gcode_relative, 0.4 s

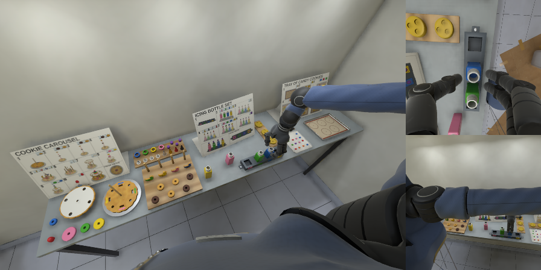R 550 -549 110, 1 1 -100, -99 -10 -1, 48, tips 0 -36 176, 15 35 178, -15 35 178. Base. Head -15 50. Camera 138 -22 881, 61 -16 -77, -26 -97 0

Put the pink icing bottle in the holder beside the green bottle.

G91 G1 X9.5 Y80.0 Z43.9 A-0.2 B0.2 C1.6 S48.6
M100 (base) 0.0 0.0 0.1
